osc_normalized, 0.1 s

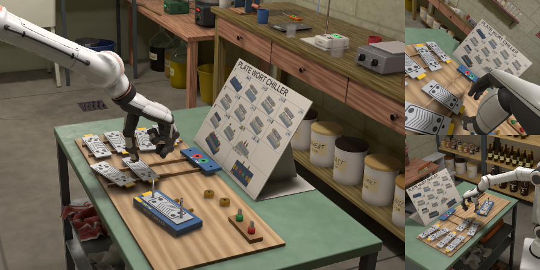R 602 -202 110, -2 0 -100, 97 -23 -2, 57, tips 21 27 177, 34 105 178, 9 106 178, -14 57 94, -31 56 84. Base. Camera -363 -1322 806, 66 63 -40, 70 -72 3

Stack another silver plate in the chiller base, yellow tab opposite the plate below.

[0.043, 0.091, -0.038, 0.004, -0.002, -0.012, 0.16, 0.000, 0.000, 0.000, 0.000, 0.000, 0.000, 0.000, 0.000, 0.000, 0.000, 0.000, 0.000, 0.000, 0.000, 0.000, 0.000, 0.000, 0.000]
